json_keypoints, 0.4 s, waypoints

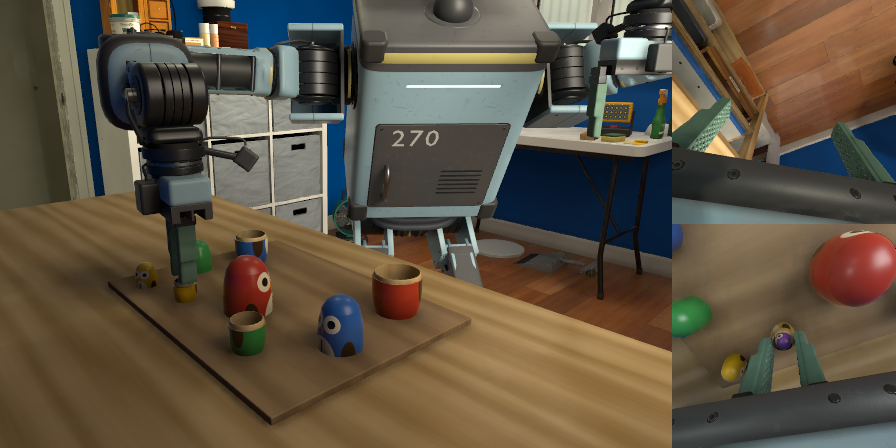R 529 -419 48, 0 0 -100, 88 48 0, 24. L 411 203 203, 0 0 -100, 0 100 0, 110. Base. Camera 1144 -267 281, -96 6 -28, 6 100 0
{"right": {"points": [528.3, -418.7, 168.4, 509.6, -429.5, 48.3, 548.0, -408.4, 48.5]}, "left": {"points": [410.8, 203.2, 323.4, 410.7, 268.1, 203.4, 410.9, 138.1, 203.4]}, "base": [0.0, 0.0, 0.000]}

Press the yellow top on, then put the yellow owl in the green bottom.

{"right": {"points": [515.7, -433.4, 197.2, 484.8, -439.1, 77.1, 547.7, -428.7, 77.3]}}
